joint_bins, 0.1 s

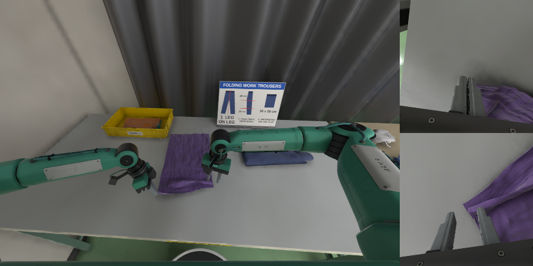R joints 82 31 -98 114 -93 79 -78, 448 -60 75, -14 7 -99, 32 95 2, 32. L joints 71 59 -93 125 91 -69 -13, 396 192 59, -21 -31 -93, 93 22 -28, 2. Torso joints 633. Base. Head 0 42. Camera 139 1 630, 74 0 -67, 0 -100 0

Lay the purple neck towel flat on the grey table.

129 126 127 130 123 129 145 81 128 128 128 128 128 128 128 11 128 128 128 128 128 128
